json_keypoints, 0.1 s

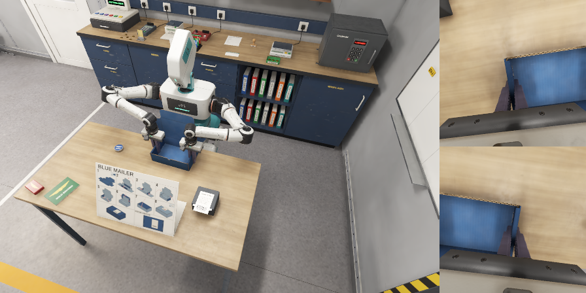R 380 -85 827, 0 0 -100, 0 -100 0, 9. L 381 155 820, 1 0 -100, -1 -100 0, 9. Base. Camera 1188 551 1952, -64 -18 -75, -30 95 3
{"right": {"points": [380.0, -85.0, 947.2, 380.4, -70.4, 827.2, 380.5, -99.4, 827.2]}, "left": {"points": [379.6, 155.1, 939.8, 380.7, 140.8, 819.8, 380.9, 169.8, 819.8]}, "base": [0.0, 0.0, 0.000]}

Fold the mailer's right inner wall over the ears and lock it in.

{"right": {"points": [380.7, -85.0, 951.2, 380.3, -62.9, 831.2, 380.7, -106.9, 831.2]}, "left": {"points": [381.4, 155.2, 943.8, 381.6, 132.9, 823.8, 381.9, 177.0, 823.7]}, "base": [0.1, 0.1, 0.000]}
